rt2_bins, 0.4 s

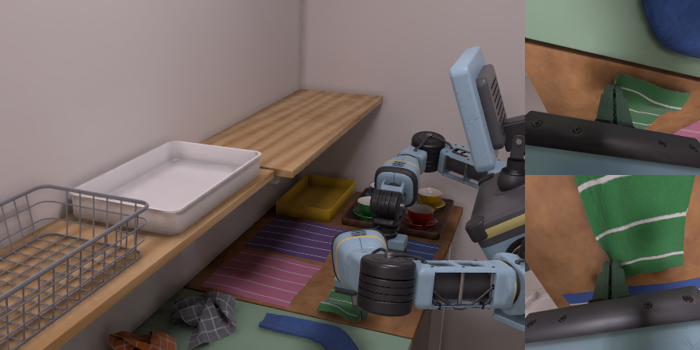R 436 -73 14, -1 0 -100, 100 -2 -1, 2. L 441 124 16, -2 -34 -94, 100 -3 -1, 2. Base. Camera 143 1499 842, 36 -88 -33, -93 -38 0

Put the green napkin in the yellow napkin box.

0 129 128 142 129 124 128 248 129 128 141 127 124 130 248 128 128 128
